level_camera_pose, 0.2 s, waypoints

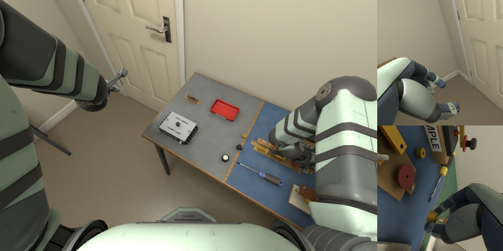R 487 671 200, 34 77 -54, 85 -1 53, 6, tips 13 28 104, 13 56 105, 5 37 57, -8 35 51. L -263 417 417, 19 83 53, 81 18 -56, 18, tips 13 -18 105, 13 -61 106, 6 -37 62, -9 -34 55. Base. Head 0 58. Camera 747, 0 85 53, 100 0 0
R622668300534577446585499553006t500500500i500500500m500500500r500500500 L434604354519583553581518444018t500500500i500500500m500500500r500500500 B500500500 E500500

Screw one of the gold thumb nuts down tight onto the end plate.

R618665302532586460579499561000t501504499i500497499r500499499 Li500499500 E499499
